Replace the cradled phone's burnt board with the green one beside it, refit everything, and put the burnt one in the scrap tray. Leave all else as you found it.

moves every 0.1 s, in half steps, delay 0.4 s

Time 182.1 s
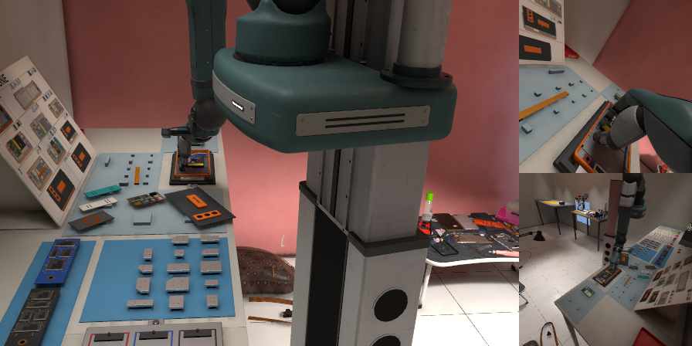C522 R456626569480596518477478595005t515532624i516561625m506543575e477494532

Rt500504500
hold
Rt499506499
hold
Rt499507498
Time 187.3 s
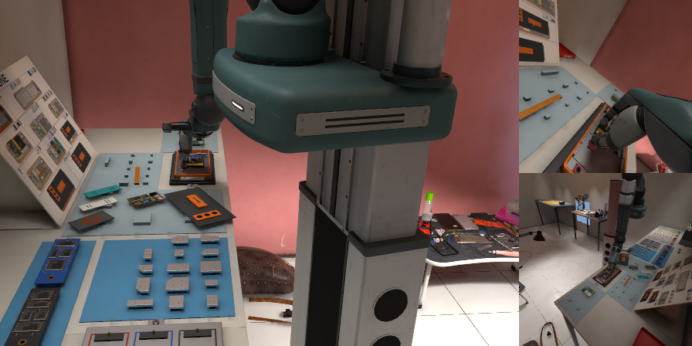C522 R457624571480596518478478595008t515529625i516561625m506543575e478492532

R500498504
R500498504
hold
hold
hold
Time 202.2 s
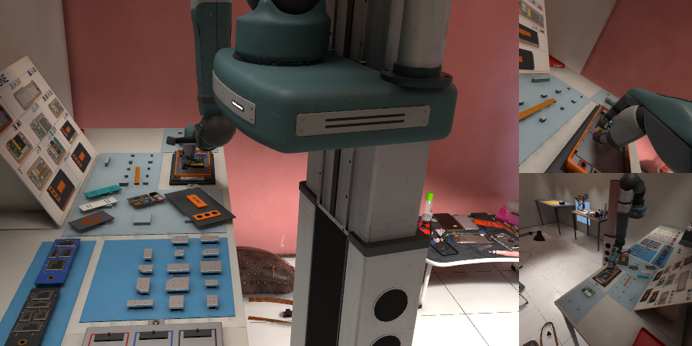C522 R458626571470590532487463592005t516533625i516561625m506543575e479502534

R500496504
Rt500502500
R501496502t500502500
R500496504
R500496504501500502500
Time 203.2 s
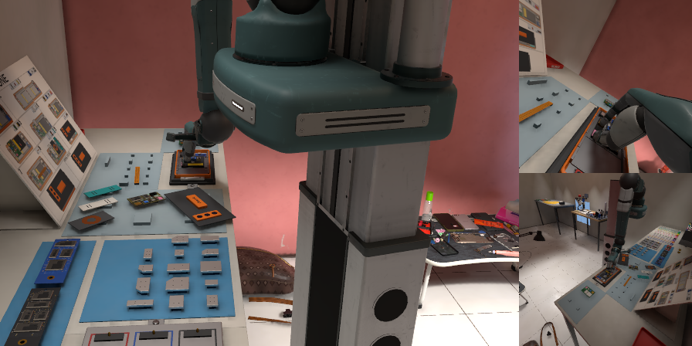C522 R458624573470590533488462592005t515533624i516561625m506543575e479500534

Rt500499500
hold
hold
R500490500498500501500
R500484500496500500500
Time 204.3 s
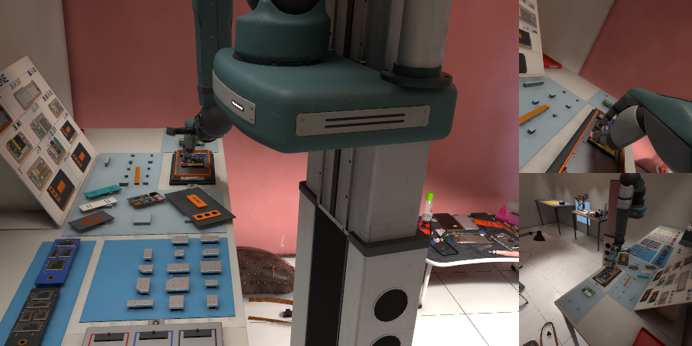C522 R458622575471592528488468594005t515532624i516561625m506543575e480494534

R500492513481502494500
R500494513481502494500
R500494513478502493500
R501494515479502495500
R500494513482502496500
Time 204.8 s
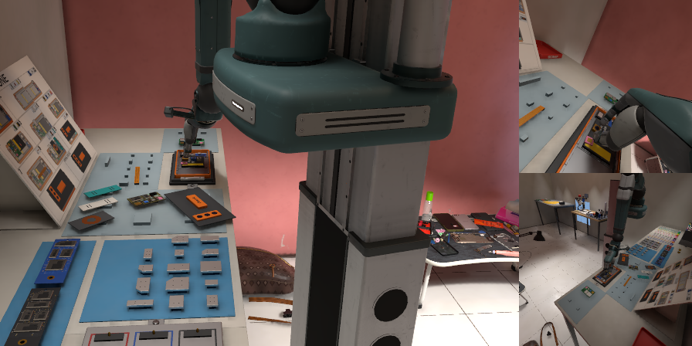C522 R458620578477597510489487599005t515532624i516561625m506543575e482486532

R501496511486502496500
R501498506492502497500
hold
hold
hold
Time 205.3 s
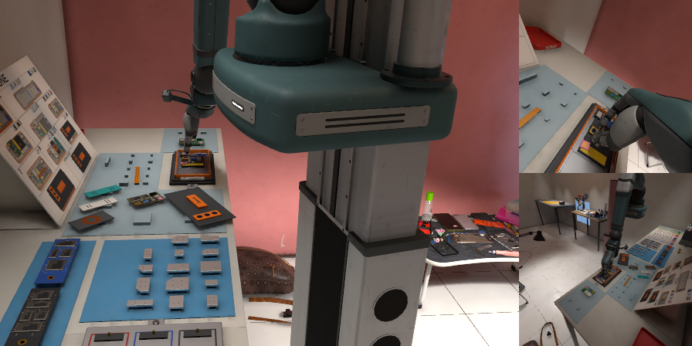C522 R458619581482598494491504599005t515532624i516561625m506543575e483482531

Rt500495501i499507501
Rt500482503i499521503
Rt500467502i499533501
Rt500465499i500535497
Rt500473496i501524495
hold
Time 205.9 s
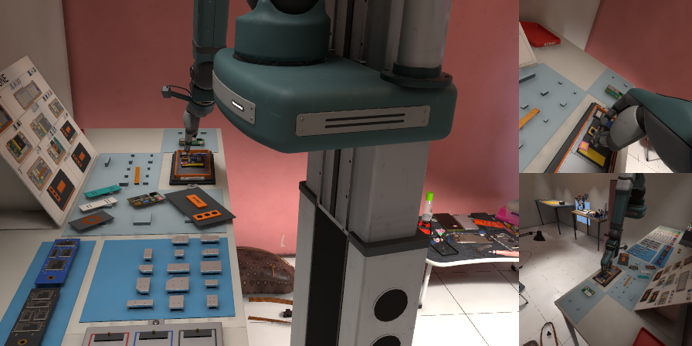C522 R458619581482598492492507599015t515526625i515570627m506543575e483482531

hold
hold
Rt500505501i500494501
Rt500511501i500488500
Rt500514501i500490500
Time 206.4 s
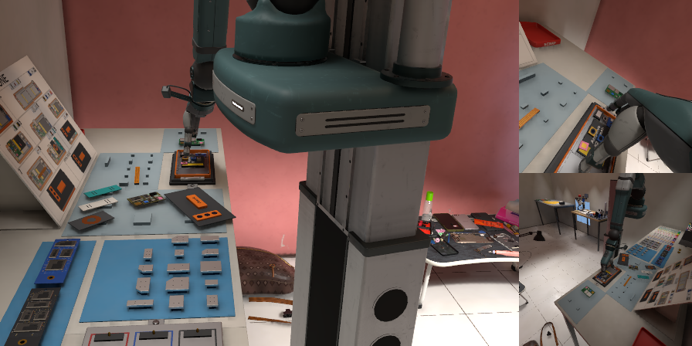C522 R458619581482598492492507599069t515489623i515602625m506543575e483482531

Rt500512497i500494498
Rt500510491i500492487
Rt501513483i501489482
Ri501491484
Rt501511490i501491493
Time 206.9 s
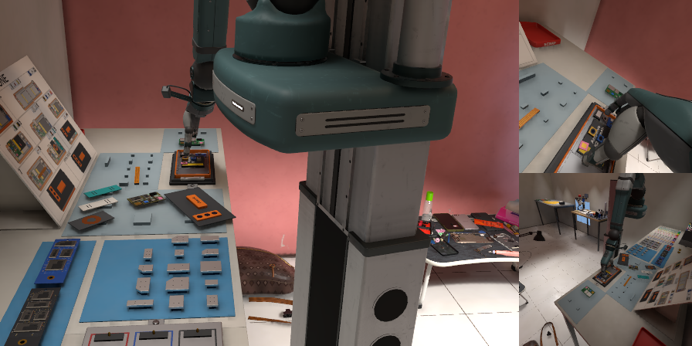C522 R458619581482598492492507599049t515503624i515590625m506543575e483482531

Rt501511496i501489498
Rt501510499i501488500
Rt501509500i501490500
Ri500495500
Rt500504500i500497500
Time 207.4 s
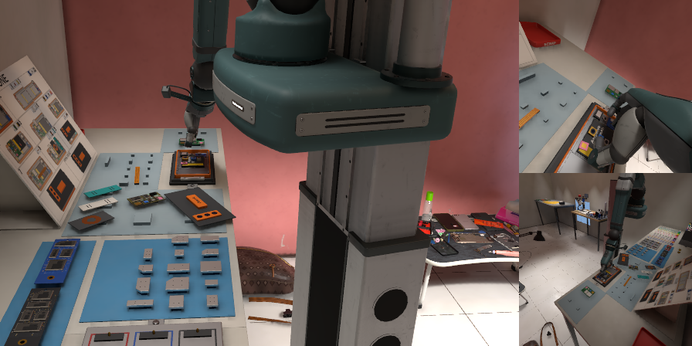C522 R458619581482598492492507599022t517520607i517572608m506543575e483482531

Rt499498499i500498499
Rt500503497i502491496m500500498
Rt500502500i500499500m500501500
Ri500500501
Ri499504502m500500501
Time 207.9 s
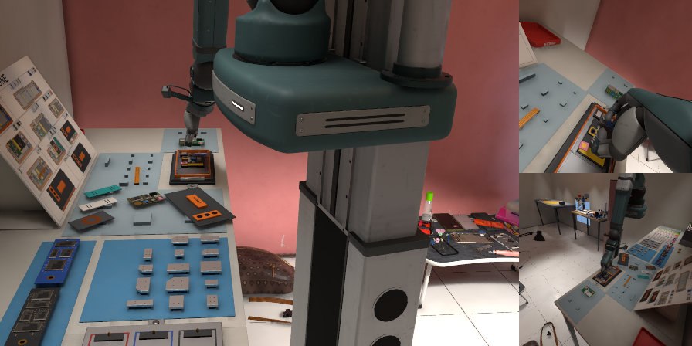C522 R458619581482598492492507599009t517529607i518563608m506543575e483482531

hold
hold
hold
hold
R499508503
R500518504
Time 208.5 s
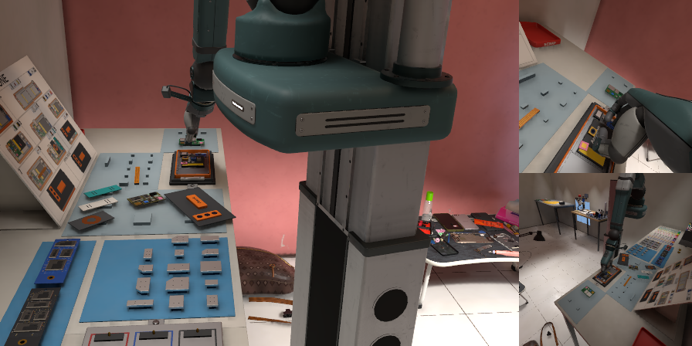C522 R458619581482598492492507599006t517531607i518562608m506543574e483482531

R499522503
R498522501
hold
R500504500
hold
hold
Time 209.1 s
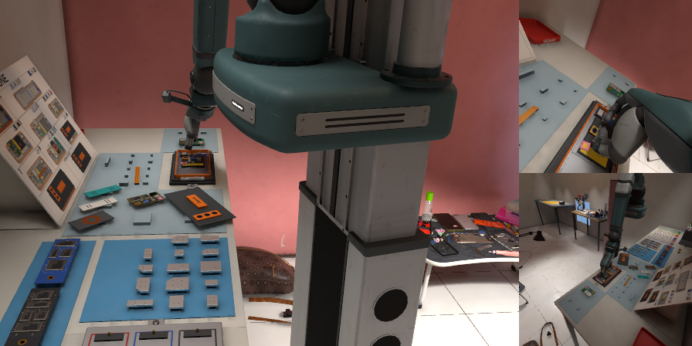C522 R458623582483598492492507599006t517531607i518562608m506543574e483486532

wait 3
R497508499499498498500
R492516497499496498500
R490524498
R492524497500498500500
R495520498
R497512499
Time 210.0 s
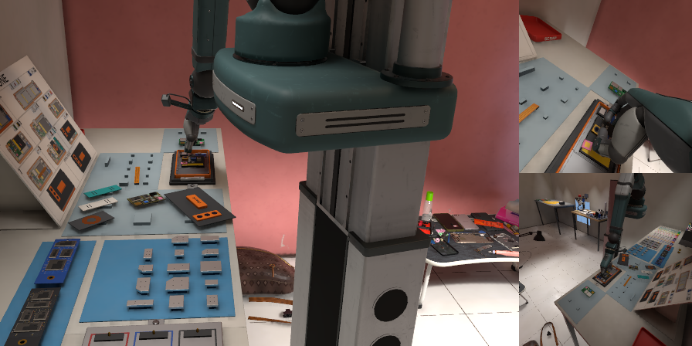C522 R458625582483598491491507599006t517531607i518562608m506543574e482487532

R500506500
hold
hold
hold
Rt500505500i500495500
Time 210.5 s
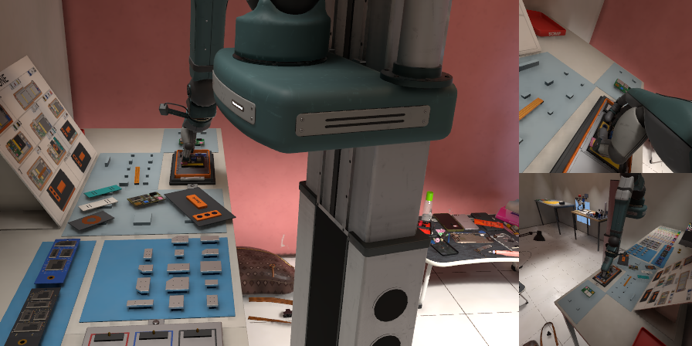C522 R456629581483598491489507599006t517531607i518562608m506543574e481492533

hold
Ri500495500
Rt500500499i500499499
Rt501502498i501497498m500500498
Ri501497497m500500497
Rt501503498i501496498m500500497
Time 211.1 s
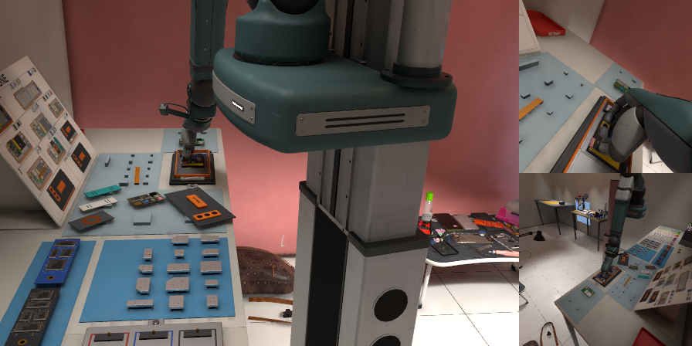C522 R456629581483598491489507599003t517534607i518560609m506543574e481492533

Rm500500497
Rt500504498m500500497
Rm500500497
Rm500500497
R500494500
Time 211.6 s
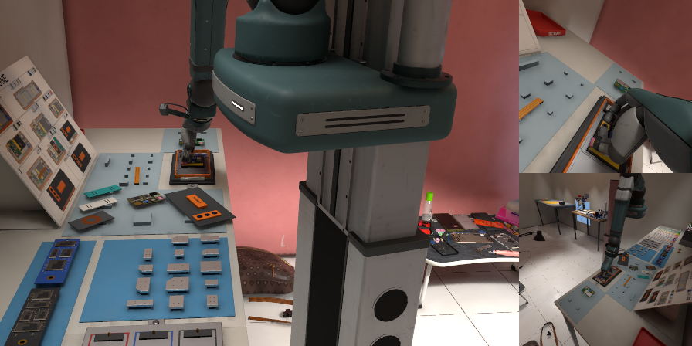C522 R456629581483598491489507599003t518533606i519559608m506543571e481492533

R500484500m500500497
R498482510
R496492527
R496504531
R499516519500502500500m500501499
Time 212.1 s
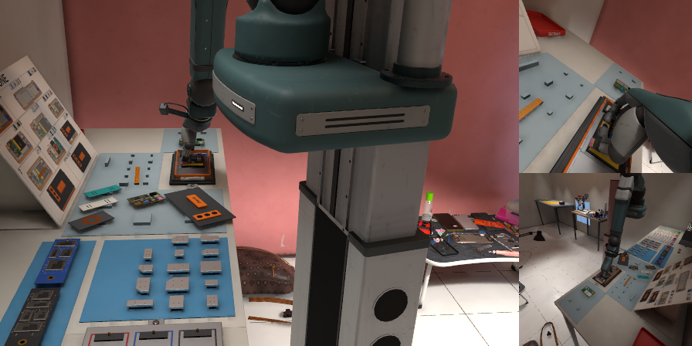C522 R456628582483598491489507599003t518533606i519559608m506543566e481491533

R500516504
R500508500500500500500
hold
hold
hold
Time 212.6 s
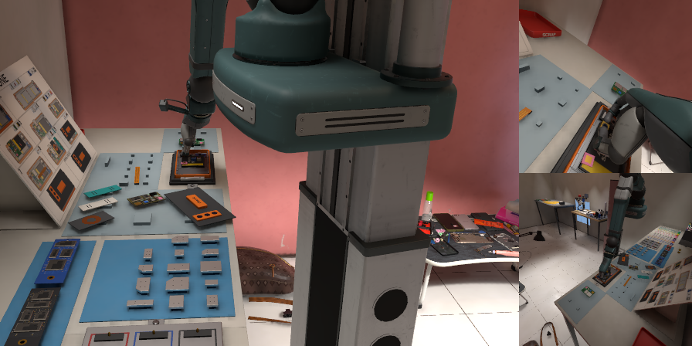C522 R455629586483598491490507599004t518533606i519559608m506544564e481493534

Rt500502499i500498499
Rt500499500i500499500
Rt500498500i500502500
hold
hold
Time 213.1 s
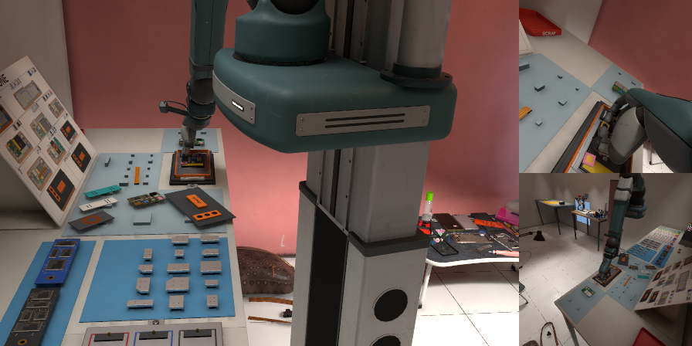C522 R455629586484598491490507599004t518533606i519559608m506544564e481494534

Ri500502500m500499504
R500494500m500499507
R501484497i499501500m500499507
R502478487504496498500m500500506
R504478473507490496500
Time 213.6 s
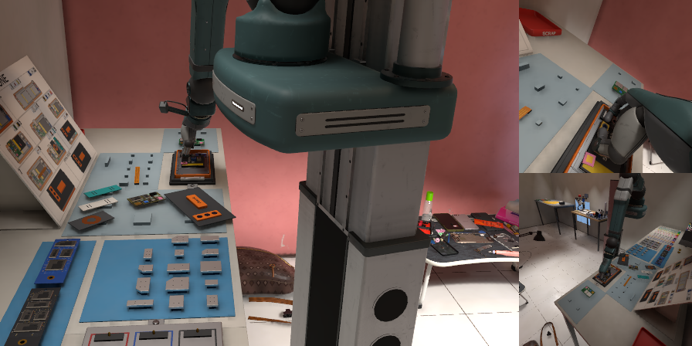C522 R456629586484598491490507599006t518531606i519561608m506544565e481494534

R506486460511484494500
R507494453511480492500
R506500456511482492500
R503504467509488495500
R501504481505494497500
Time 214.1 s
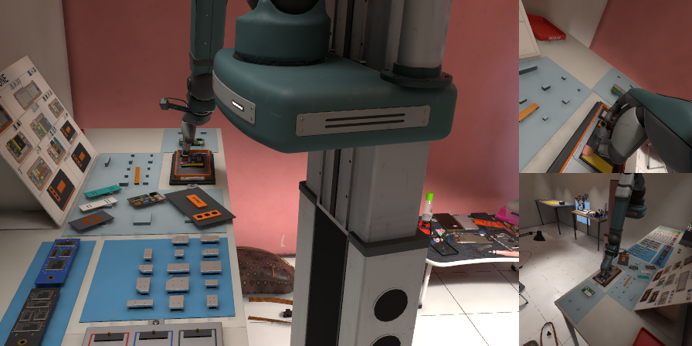C522 R457625582486599495484503599007t518531606i518562608m506543573e481488532

hold
hold
hold
R498500501500500500500
hold
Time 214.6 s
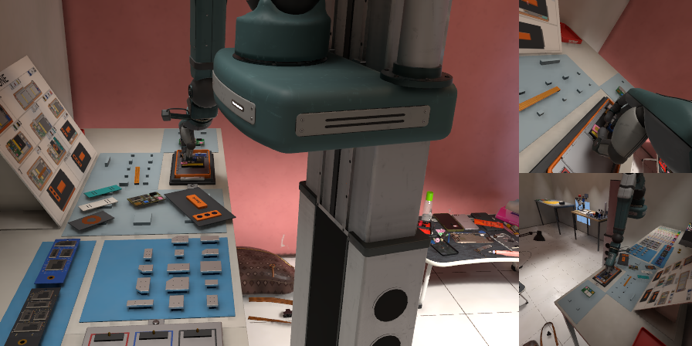C522 R458625575491600500474497597007t518531606i518562608m506543574e480488532

R500500500
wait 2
R495512498t500502499i500498499
R490522498500498500500t500504498i501496498m500500498
R492524497t500501500i500499500m500500501
R496516500t500503499i500497499m500500499
R500508500t500499501i500501501m500500502
Ri500501501
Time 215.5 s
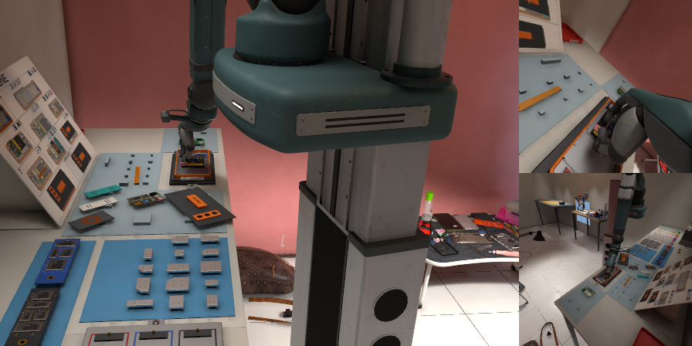C522 R457628574491600500473498596004t518533605i518561607m506543573e479490532

Rt500497502
hold
hold
hold
R500500500
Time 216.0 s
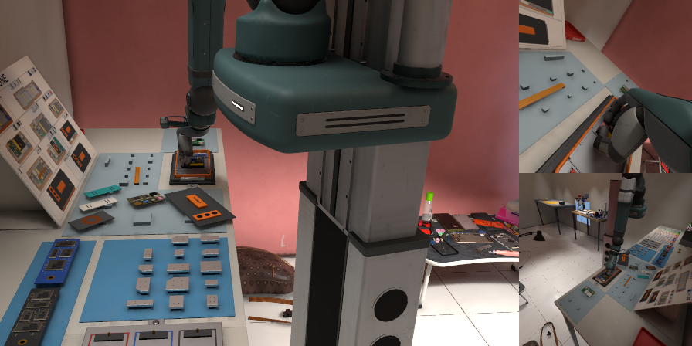C522 R456630574491600500473497596003t518534605i518561608m506543574e479492532

R500502500
hold
Rt500501500
hold
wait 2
Rt499500500
